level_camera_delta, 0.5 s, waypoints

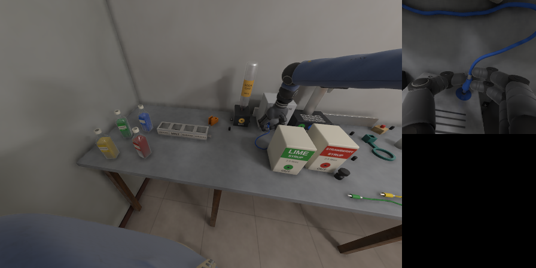R 419 521 661, 0 99 13, -100 1 -2, 8, tips 0 -17 159, 15 15 160, -15 13 161. Base. Head 35 40. Camera 568, 0 65 76, 100 0 0

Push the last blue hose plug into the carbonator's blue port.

R502500508500500500492t500503498i500497499m500496498 B500500500
